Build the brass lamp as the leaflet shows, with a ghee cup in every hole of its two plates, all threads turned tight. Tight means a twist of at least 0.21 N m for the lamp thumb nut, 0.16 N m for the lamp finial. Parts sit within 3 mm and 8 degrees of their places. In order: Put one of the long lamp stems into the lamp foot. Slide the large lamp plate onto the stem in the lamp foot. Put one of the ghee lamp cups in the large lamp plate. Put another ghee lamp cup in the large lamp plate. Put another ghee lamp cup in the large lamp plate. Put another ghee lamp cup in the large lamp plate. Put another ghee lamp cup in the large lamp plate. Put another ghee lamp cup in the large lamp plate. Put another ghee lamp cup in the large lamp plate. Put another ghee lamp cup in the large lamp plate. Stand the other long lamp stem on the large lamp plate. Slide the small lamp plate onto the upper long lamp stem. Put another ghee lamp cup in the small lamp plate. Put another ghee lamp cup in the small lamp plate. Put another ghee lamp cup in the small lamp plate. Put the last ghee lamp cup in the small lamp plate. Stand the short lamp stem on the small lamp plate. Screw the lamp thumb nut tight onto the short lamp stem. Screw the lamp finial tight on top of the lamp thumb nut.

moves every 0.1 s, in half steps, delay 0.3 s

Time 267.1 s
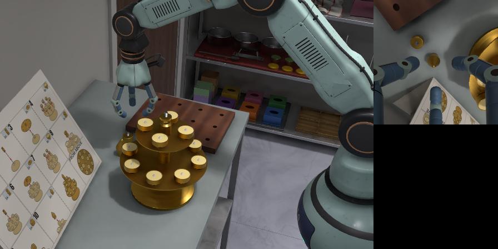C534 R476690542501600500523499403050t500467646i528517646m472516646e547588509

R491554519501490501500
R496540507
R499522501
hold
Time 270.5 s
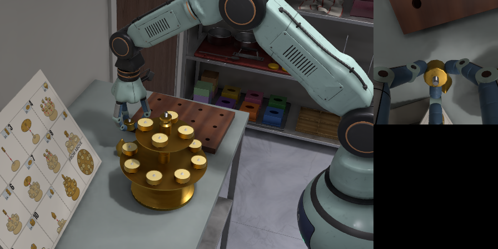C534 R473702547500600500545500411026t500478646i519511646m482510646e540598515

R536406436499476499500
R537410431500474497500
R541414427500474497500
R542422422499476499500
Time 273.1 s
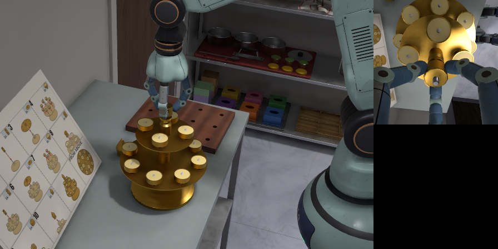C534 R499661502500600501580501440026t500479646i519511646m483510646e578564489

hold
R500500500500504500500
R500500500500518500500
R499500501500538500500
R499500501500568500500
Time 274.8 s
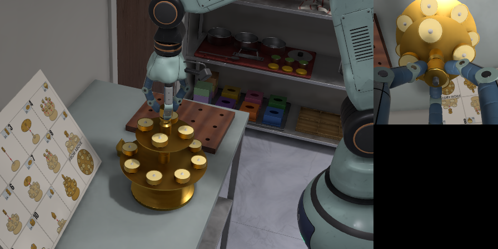C534 R499661502501600500415501447026t500479646i519511646m482510646e577564489

R500500497500610500500
R499500499500610500500
R499502499500610500500
R500502497500610500500
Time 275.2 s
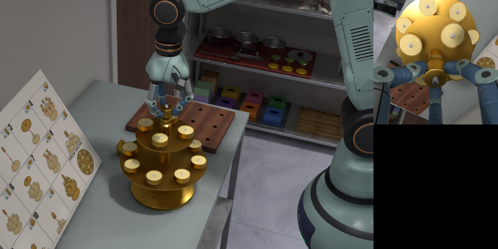C534 R499661502500600499404501528026t500479646i518511646m482510646e577564489

R500500497500610500500
R499500499500610500500
R499500499501612501500
R499500499501610501500
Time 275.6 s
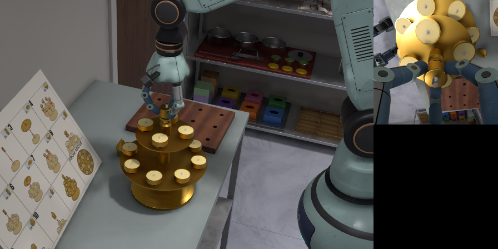C534 R499662502500600499456501590026t500479646i518512646m482510646e578564489

R499502499500610500500
R499502499500610500500
R499500499501610501500
R499500499501610501500t499511495i487491493m515494493
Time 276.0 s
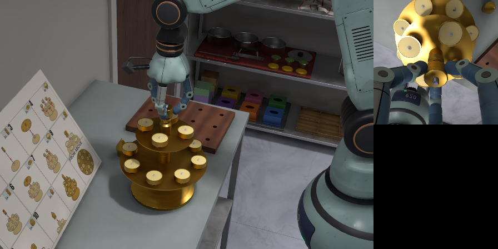C534 R499662502499600500536501593026t500479646i518512646m482510646e578564489

R499500499500606500500
R497500500500570500500
hold
hold
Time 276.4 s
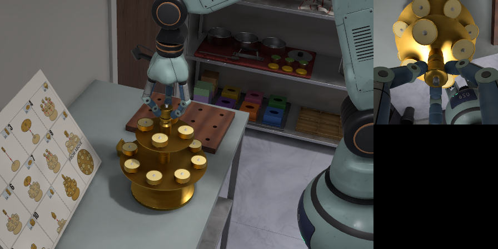C534 R499662502499600501593501536026t500479646i519511646m482511646e578564489

R500500500500500500500
Rt499510496i485491493m513492494
R499502501500498500500t499508497i488493495m511493495
R499502501500482500500t500503499i495497498m504497498
R499502501500462500500t500499500i501500500m500501500
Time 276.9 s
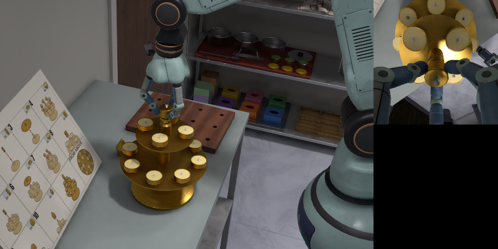C534 R499662502499600501600501506026t500479645i519511646m483511646e578564489

R499502501500430500500t500497500i503501500m498502500
R500502500499400499500m499502500
R500500500499386499500
R499500501500384500500i501500500
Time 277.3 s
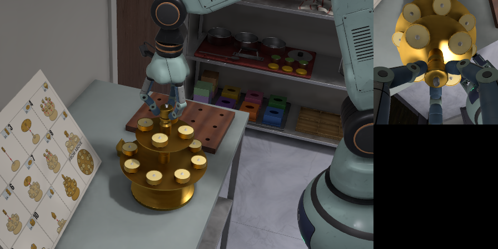C534 R499662502499600501597501526029t500478646i520512646m481511646e578564489

R500500500500384500500
R500500500499384499500
R500500500499384499500
R500500500500384500500
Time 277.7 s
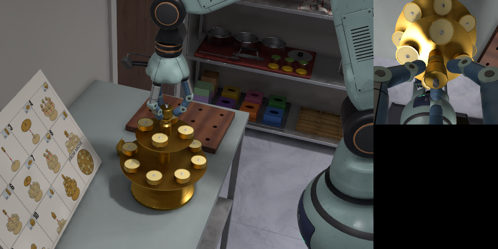C534 R499662502499600500544500590033t500476646i522513646m479513647e578564489

R500500500500384500500
R500500500500384500500
R499500501500384500500
R500500500500384500500m499501500
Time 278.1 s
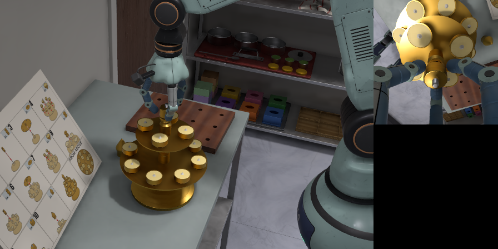C534 R499662502500600500450500587033t500476646i522513646m480513647e578564489

R500500500499382499500t500499500m498501500
R500500500499384499500
R500500500500384500500m499500500
R500500500500384500500t500499500
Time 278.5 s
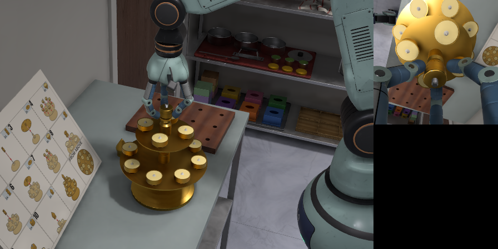C534 R499662502500600500404499528033t500476646i522513646m479513646e578564489

R500500500500384500500t500499501i501500500m499500500
R500500500500386500500
R500500500500384500500m499500500
R500500500500382500500
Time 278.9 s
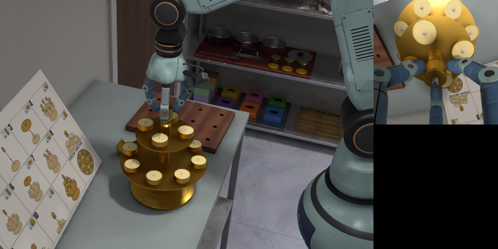C534 R499662502500600500417500444035t500475646i522513646m478514647e578564489

R500500500500384500500t500499500
R500500500500386500500
R500500500500384500500
R500500500500384500500
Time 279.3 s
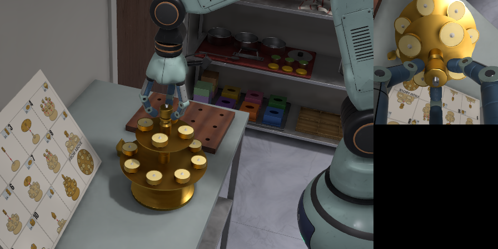C534 R499662502500600500490500401036t500474647i523513646m477514647e578564489

R500500500500384500500
R500500500500390500500
R500500500500428500500
R500500500500472500500
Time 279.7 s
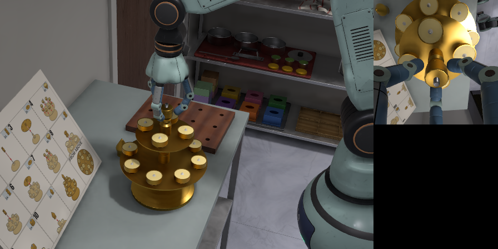C534 R499662502500600500570500428037t500473647i523513646m477514647e578564489

hold
hold
R500500500500508500500t500505500i496498500m504497500
R500500500500516500500
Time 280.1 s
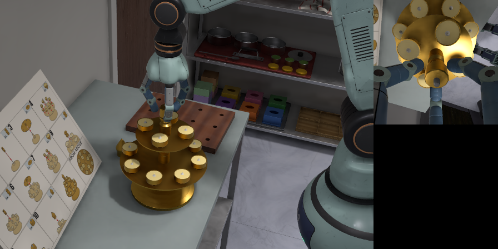C534 R499662502500600500593500464037t500473647i523513646m477514647e578564489

R500500500500518500500t500505500i496498500m504497500
R500500500500520500500t500505500i500501500m504497500
R500500500500526500500t500501500i499500500m501499500
R500502500500538500500t500505498i492497497m507496497
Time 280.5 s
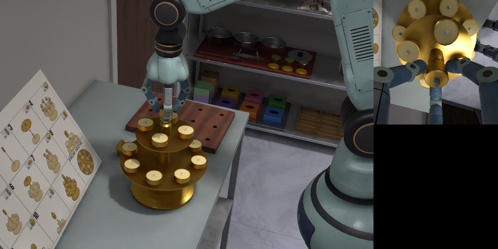C534 R499662502500600500590500457030t500477647i521511647m480512647e578564489

R500502500500566500500t500508496i487493494m511494494
R500500500500592500500
R500500500500602500500t500508496i488494495
R500498500500604500500t500510496i486494494m511493495
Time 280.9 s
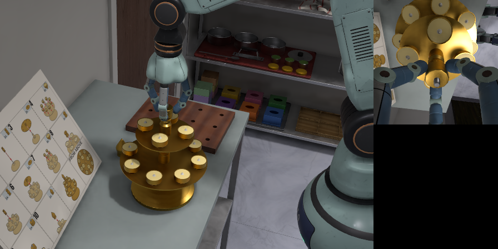C534 R499662502500600500576500436027t500479647i520511646m482511647e578564489

R500498500500606500500t500511495i484494493m512492494
R500498500500606500500i484493493m513491493
R500498497500606500500
R500498497500606500500
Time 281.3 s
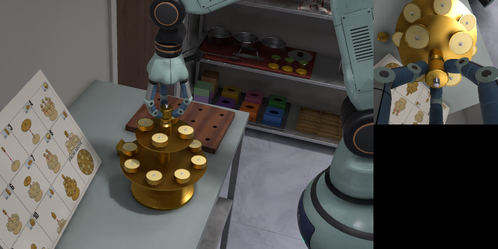C534 R499662502500600500511500401026t500480646i520510646m483511646e577564489

R499498499500606500500
R499498499500606500500
R499498499500606500500
R499498499500608500500
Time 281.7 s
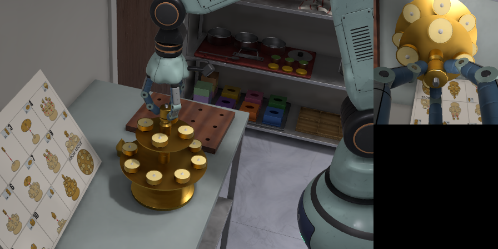C534 R499662502500600500436500423026t500479646i519509646m482510646e578564489

R499498499500606500500
R499498499500606500500
R499498499500606500500
R499498499501606501500
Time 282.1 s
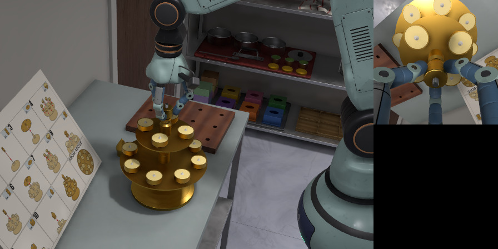C534 R499662502500600500400500493026t500479646i519509646m482510646e577564489

R499498499501606501500
R499498499500606500500
R497498500500606500500
R497498500500606500500
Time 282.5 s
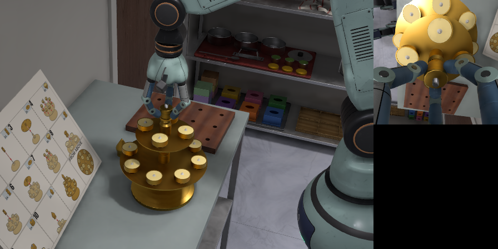C534 R499662502500600500425500566026t500479646i519510646m482510646e578564489

R499498499501606501500
R499498499501608501500
R497498500500606500500
R497498500500606500500
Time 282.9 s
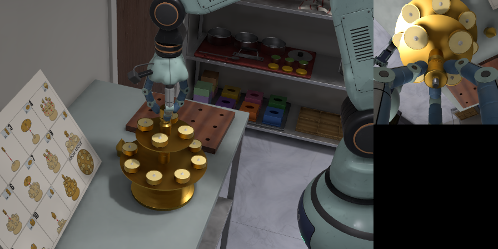C534 R499662502500600500495500600026t500479646i519510646m482510646e577564489

R497498500501606501500
R499498501501606501500
R499498501500608500500
R499498501500600500500
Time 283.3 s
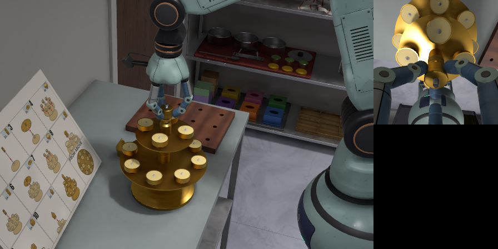C534 R499662502500600500568500573026t500480646i519510646m482510646e577564489

R500498500500562500500
R500496500500522500500
Rt500509496i488494494m512493494
Rt500508497i490495496m509495496
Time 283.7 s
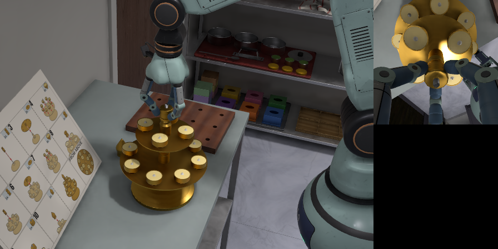C534 R499662502500600500600500508026t500480646i519510646m482510646e577564489

R500498500500496500500t500506498i492496497m507496497
R500498500500480500500t500502499i497499499m502498499
R500498500500458500500t500499500i501500500m499500500
R500498500500426500500t500497500i503501500m498502500
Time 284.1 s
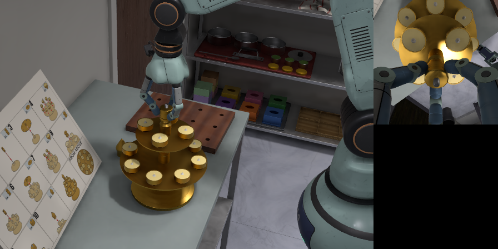C534 R499662502500600500600500504026t500479646i519511646m482511646e577564489

R500498500500398500500t500497500m498502500
R500498500500388500500
R500500500500386500500t500498500
R500500500500382500500i501501500m499501500
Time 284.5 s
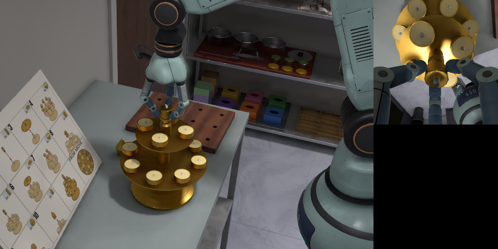C534 R499662502500600500589500545031t500477646i521512647m479511647e577564489

R500500500499382499500t500499500
R500500500499382499500t500499500
R500500500500384500500
R500500500500384500500
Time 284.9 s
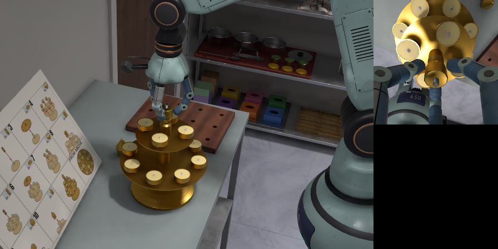C534 R499662502500600500523500597035t500475647i522513647m478513647e578564489

R500500500500382500500
R500500500499386499500
R500500500499384499500
R500500500500382500500
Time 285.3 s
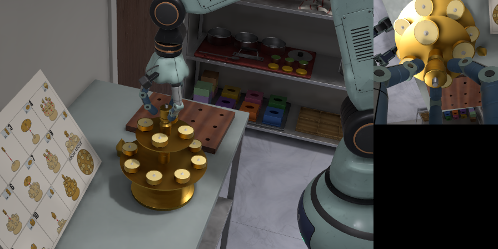C534 R499662502500600500440499580036t500474647i523513647m478513647e578564489

R500500500500384500500
R500500500500384500500
R500500500500382497500
R500500500500384497500
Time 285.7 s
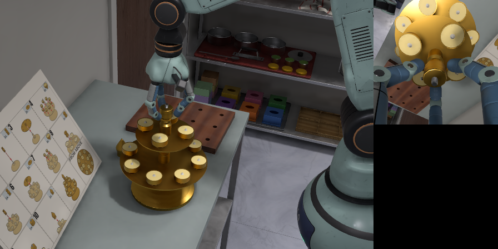C534 R499662502500600500400500505036t500474647i523513647m478513647e578564489

R500500500500384500500
R500500500500384500500
R500500500500384500500
R500500500499386499500
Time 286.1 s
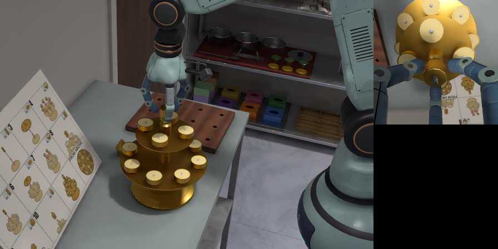C534 R499662502500600500441500419036t500474647i523513647m478513647e578564489

R500500500499386499500
R500500500500384500500
R500500500500382500500
R500500500500382500500
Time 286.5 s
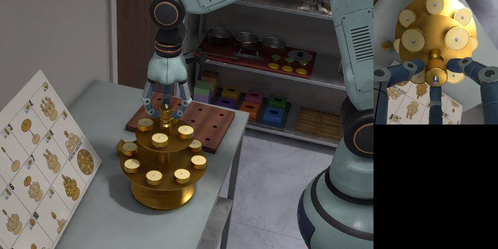C534 R499662502500600500512500401036t500474647i523513647m478513647e577564489

R500500500500392500500
R500500500500432500500
hold
hold
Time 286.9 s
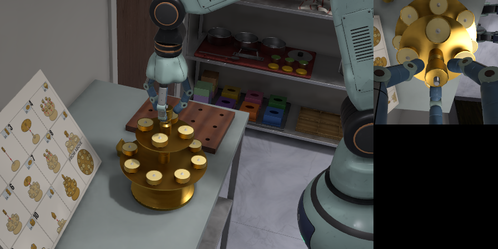C534 R499662502500600501584500446036t500474647i523513647m478513647e578564489

R500500500500500500500
hold
R500500500500502500500t500505500i495497500m505497500
R500500500500508500500
R500500500500514500500t500505500
R500500500500518500500t500505500i500500499m505497500
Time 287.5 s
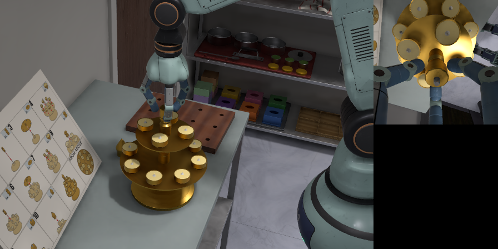C534 R499662502500600501593500464036t500474647i523513647m478513647e578564489

R500500500500520500500t500502499i495498498m504498498
R500500500500528500500t500506497i489495495m509494495
R500500500500538500500t500508496i486493494m511492494
R500500500500564500500i487494495m510493495
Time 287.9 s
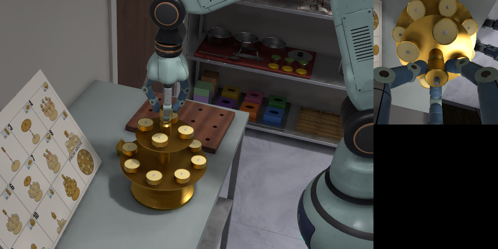C534 R499662502500600501590500455028t500479647i521511647m481511647e578564489

R500500500500590500500
R500498500500604500500i487494495m511493495
R500498500500608500500t500510496i486494494m512492494
R500500500501606501500t500511495i484493493m514491493
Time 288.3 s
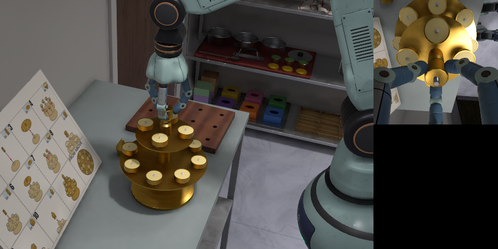C534 R499662502500600500571500429026t500479646i519510646m483510647e578564489

R500500500501606501500t500512495i484492492m514491492
R501498499500606500500
R500498500500606500500
R499498499500606500500
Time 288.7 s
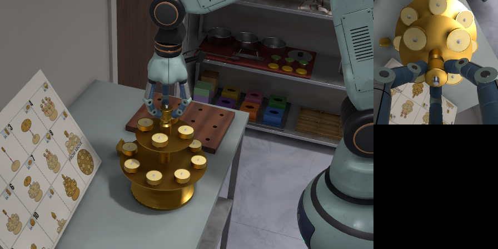C534 R499662502500600500500500400026t500479646i519510647m483510647e578564489

R500498497501606501500
R501498499501606501500
R499498499500606500500
R499498499500604500500
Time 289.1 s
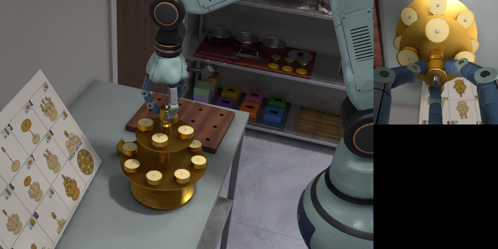C534 R499662502500600500428500430025t500479647i519510646m482509646e577564489

R499498499501606501500
R499498499501606501500
R499498499500606503500i485493493m515492492
R499498499500606503500
